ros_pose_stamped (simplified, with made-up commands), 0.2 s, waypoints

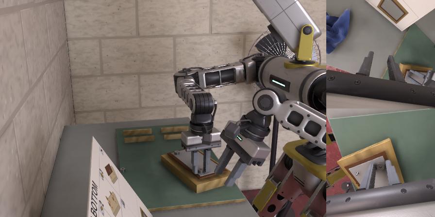R 384 49 66, 0 -1 -100, 100 8 0, 25. L 404 281 165, 39 -17 -90, 23 -93 28, 33. Base. Camera 718 1004 585, -21 -93 -31, -97 23 -2
right_pose: {position: {x: 0.3843, y: 0.0493, z: 0.0658}, orientation: {x: 0.678, y: 0.735, z: -0.003, w: 0.003}}
right_gripper: {position: 0.0252}
left_pose: {position: {x: 0.4041, y: 0.2808, z: 0.1649}, orientation: {x: 0.965, y: 0.141, z: 0.187, w: 0.116}}
left_gripper: {position: 0.0333}
base: {forward: 0.0000, left: 0.0000, turn_left: 0.000}

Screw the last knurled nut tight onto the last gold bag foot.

right_pose: {position: {x: 0.3843, y: 0.0493, z: 0.0758}, orientation: {x: 0.609, y: 0.793, z: -0.003, w: 0.003}}
left_pose: {position: {x: 0.4039, y: 0.2811, z: 0.1658}, orientation: {x: 0.965, y: 0.142, z: 0.184, w: 0.124}}
base: {forward: 0.0000, left: 0.0000, turn_left: 0.001}
